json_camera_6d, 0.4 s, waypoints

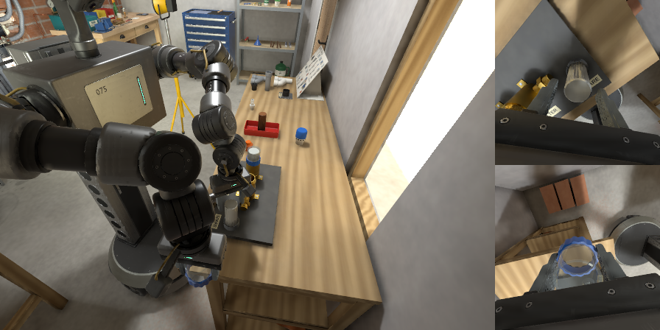R -100 220 464, -3 75 66, -99 -13 10, 58. L -52 121 705, -3 75 66, -90 26 -34, 62. Base. Camera 692, 4 -75 -66
{"right": {"position": [-0.100, 0.220, 0.464], "rotation": [-0.160, 0.649, -0.743, -0.987, -0.131, 0.098], "gripper": 0.058}, "left": {"position": [-0.052, 0.121, 0.705], "rotation": [0.429, 0.608, -0.668, -0.903, 0.260, -0.343], "gripper": 0.062}, "base": [0.000, 0.000, 0.000]}

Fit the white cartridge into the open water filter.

{"right": {"position": [-0.100, 0.220, 0.464], "rotation": [-0.160, 0.650, -0.743, -0.987, -0.131, 0.098], "gripper": 0.047}, "left": {"position": [-0.053, 0.141, 0.722], "rotation": [0.428, 0.608, -0.669, -0.903, 0.260, -0.342], "gripper": 0.062}, "base": [0.000, 0.000, 0.000]}
